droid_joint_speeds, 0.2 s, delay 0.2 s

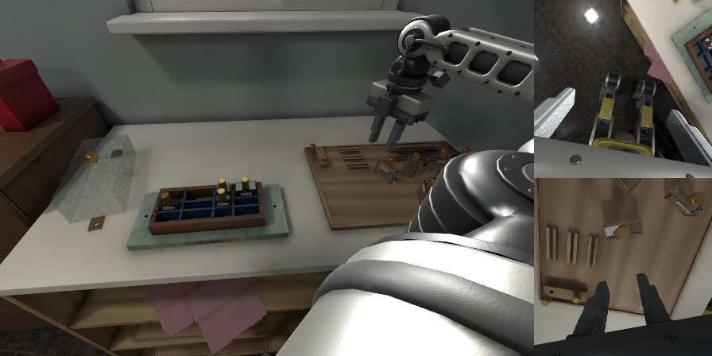R joints 88 114 -81 104 -87 96 97, 225 -570 132, 1 1 -100, -96 29 0, 34. L joints 148 26 -111 91 140 -98 59, 360 99 379, 0 0 -100, 0 -100 0, 110. Torso joints 297. Base. Head -46 42. Camera 98 -60 427, 52 -53 -67, -72 -70 0

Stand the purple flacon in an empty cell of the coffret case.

[0.09, 0.04, -0.18, -0.15, -0.06, -0.09, -0.19, 0.70, 0.00, 0.00, 0.00, 0.00, 0.00, 0.00, 0.00, 0.00, 0.000, 0.000, 0.000, 0.00, 0.00, 0.00]
